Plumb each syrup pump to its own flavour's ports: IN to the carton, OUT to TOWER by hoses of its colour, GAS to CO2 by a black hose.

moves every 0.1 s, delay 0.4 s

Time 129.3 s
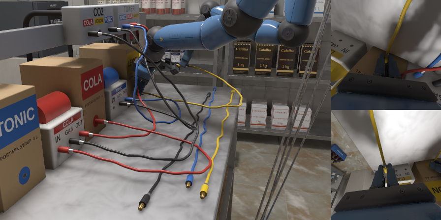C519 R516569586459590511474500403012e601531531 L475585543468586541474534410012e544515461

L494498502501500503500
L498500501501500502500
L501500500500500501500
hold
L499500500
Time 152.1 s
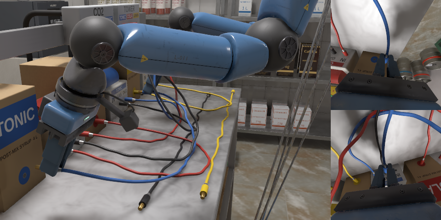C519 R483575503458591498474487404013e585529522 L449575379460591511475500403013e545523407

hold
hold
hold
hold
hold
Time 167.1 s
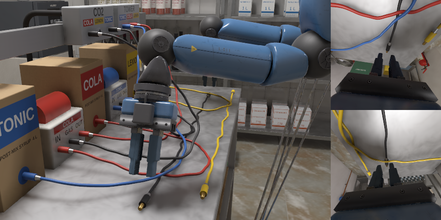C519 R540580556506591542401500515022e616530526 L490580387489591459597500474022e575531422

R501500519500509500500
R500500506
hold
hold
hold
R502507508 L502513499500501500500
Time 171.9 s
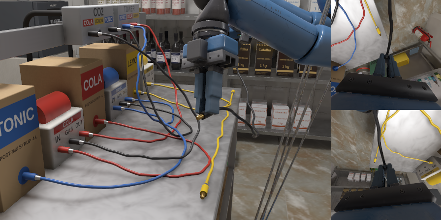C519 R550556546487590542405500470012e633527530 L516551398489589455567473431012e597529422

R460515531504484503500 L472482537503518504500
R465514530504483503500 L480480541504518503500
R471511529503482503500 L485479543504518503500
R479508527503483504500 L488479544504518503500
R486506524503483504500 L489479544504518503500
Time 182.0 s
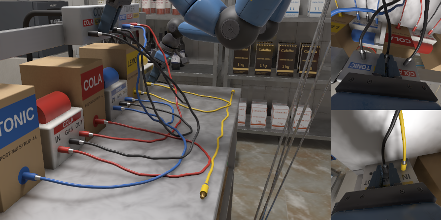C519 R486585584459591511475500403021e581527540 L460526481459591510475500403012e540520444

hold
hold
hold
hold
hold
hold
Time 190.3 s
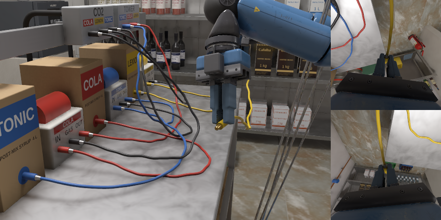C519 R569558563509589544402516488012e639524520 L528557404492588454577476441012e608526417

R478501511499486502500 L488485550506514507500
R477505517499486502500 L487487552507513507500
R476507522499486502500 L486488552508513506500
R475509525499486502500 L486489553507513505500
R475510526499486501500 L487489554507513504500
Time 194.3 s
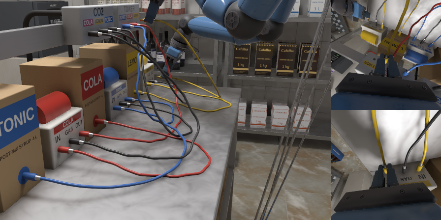C519 R496583594460591510474500403012e585527542 L486522538466585541476534409012e548516462

R489498504501500502500
hold
R493498503501500502500
hold
hold
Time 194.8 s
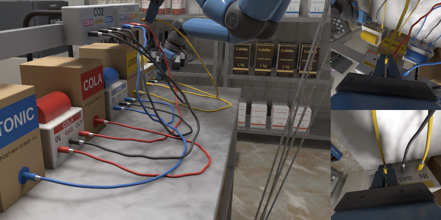C519 R492584595460591510474500403012e581526544 L487522538466585541476534409012e548516462

R490497504501500503500
R485497505
R482496506502500504500
R480496507
R479495508
R478495508502500506500
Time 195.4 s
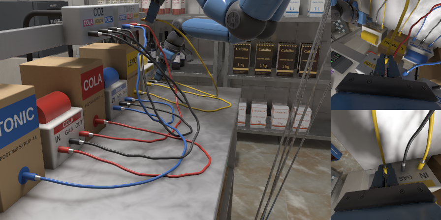C519 R491585595460591510475500403012e580525545 L487522538466584541476534409012e548516462

hold
R482495506
hold
hold
R488497504502500504500
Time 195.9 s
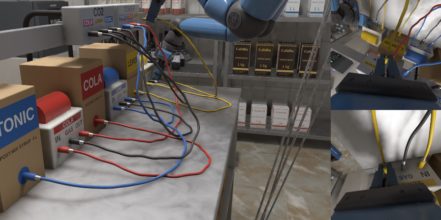C519 R490585596460591510475500403012e578525546 L488522538466584541476534409012e548516462

R494498502501500502500
R498499501501500501500
R501500499500500500500
R500500499
R499500500500500501500
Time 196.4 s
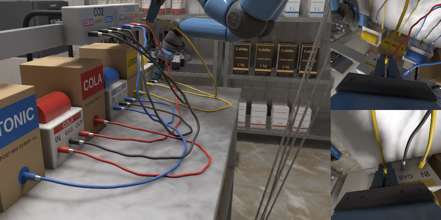C519 R490584596461591510475500403012e578525545 L487522538466585541476534409012e548516462

R498500500
hold
hold
hold
R500500500500500500510 L499502511
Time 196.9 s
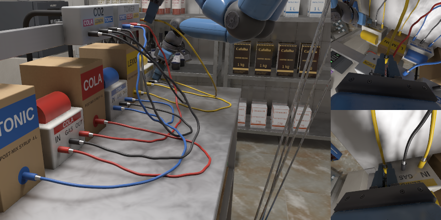C519 R490584596460591510475500403012e579525545 L487522538466585541476534409012e548516461

R500500500500500500509 L498504522500500499500
L498505526
L498505524
L495504517
L492503509
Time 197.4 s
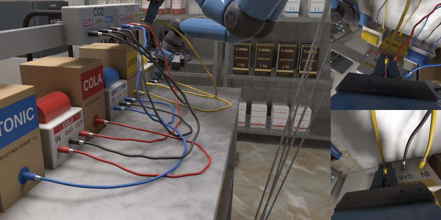C519 R490584596460591510475500403012e579525545 L486523543467585541476534409012e547515464

L490502504
L490502502
L489501502
L488500502500499501500
L489500502
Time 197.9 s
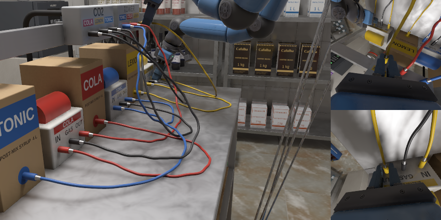C519 R490585596460591510475500403021e579525545 L482526551467585541476534409012e545511469

hold
L493500501501499502500
hold
hold
hold
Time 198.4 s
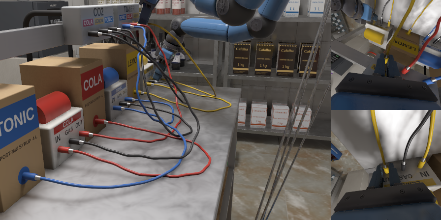C519 R490584596460591510475500403021e579525545 L480526552467585541476534409012e543509470

hold
R498502501
R497502501
R497502500
hold
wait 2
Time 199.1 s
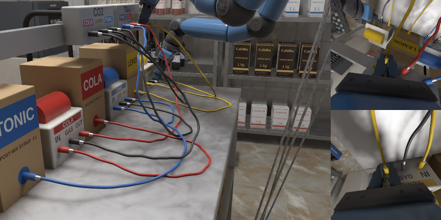C519 R490584596460591510475500403021e579525545 L480526552467585541476534409012e543509470

L487500502
L483499503501499503500
L480499503
L477499504502497504500
L475499504
L475500504
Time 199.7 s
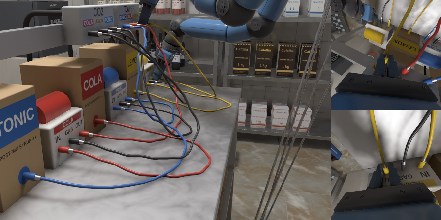C519 R490584595460591511475500403021e579525545 L480526552467585541476534409012e542509470

hold
hold
hold
L487500502501499503500
L493500501500499502500
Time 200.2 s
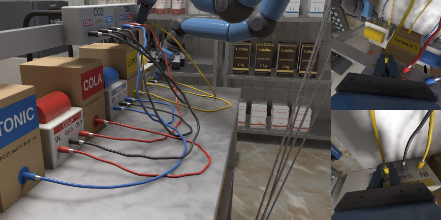C519 R491584595460591511475500403021e579525545 L478526552467585541476534409012e541507471

L498500501500500501500
L501500500
hold
L499500500
hold
hold
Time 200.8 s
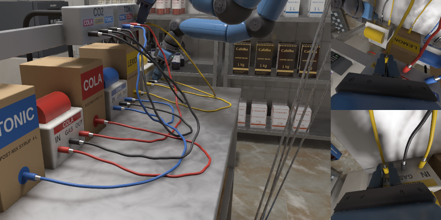C519 R489585596460591510475500403021e579525545 L478526552467585541476534409012e542508470

L500500500500500500510
L500500500500500500509
hold
hold
hold
hold
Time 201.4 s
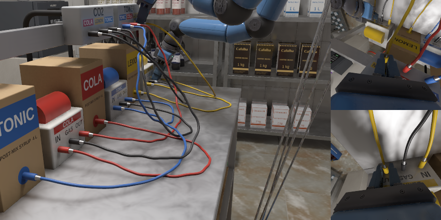C519 R489585596460591510475500403021e579525545 L478526552467585541476534409012e542508470

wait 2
R505490499 L505491496
R512480498 L510484490
R524474499500500501500 L519484478499500501500
R536471501501500503500 L527487467498499503500
R543470503501500504500 L531492460497499504500
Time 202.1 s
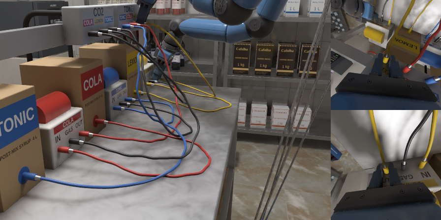C519 R489585596460591510475500403021e580525545 L478525552467585541476534409021e542509470

R545471505501500504500 L532497457497499505500
R545472506501500504500 L532500456496499505500
R545473506501500504500 L531501456496498504500
R545473506501500504500 L531501456496499504500
R545473506501500504500 L532501456496499505500
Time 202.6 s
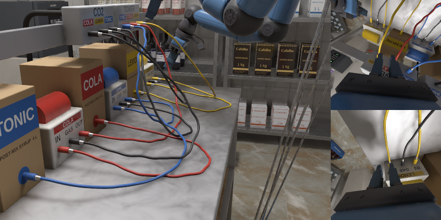C519 R507569597456589511475500403021e594530538 L491518536462584538476530408021e552518460

R545472506501500504500 L532500456496499505500
R543473505501500504500 L531500458497499505500
R534480504501500503500 L524500467497499504500
R522487503 L515501478
R510494502 L506501490
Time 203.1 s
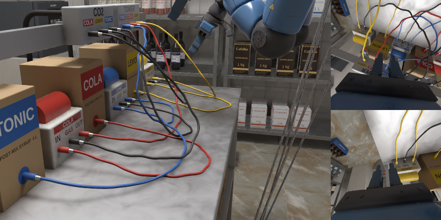C519 R532554600449585513475500403021e604531529 L509518512453583532475522406021e566528444

R502499502500500500500 L501501498499500500500
hold
hold
hold
hold
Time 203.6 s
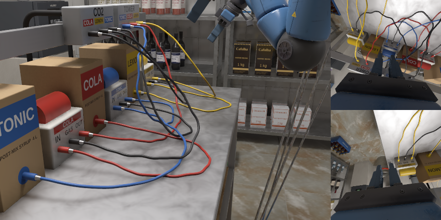C519 R545546602446583514475500403021e606531527 L518518499449581529475518405021e573530435

hold
hold
R501499500
hold
hold
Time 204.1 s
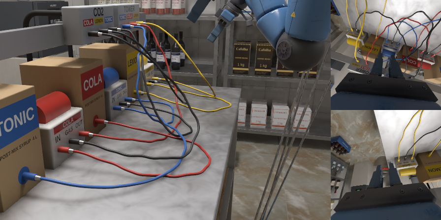C519 R545546602446583514475500403021e606531527 L518518499449581528475517405021e572530435

hold
hold
hold
hold
hold
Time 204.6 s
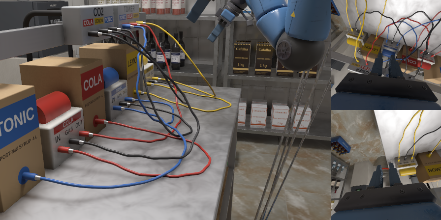C519 R545546602446583514475500403021e606531527 L518518499449581528475517405021e572530435

hold
hold
hold
hold
hold
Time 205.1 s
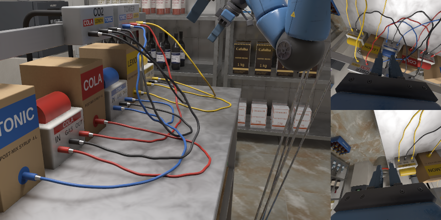C519 R545546602446583514475500403021e606531527 L518518499449581528475517405021e572530435

done
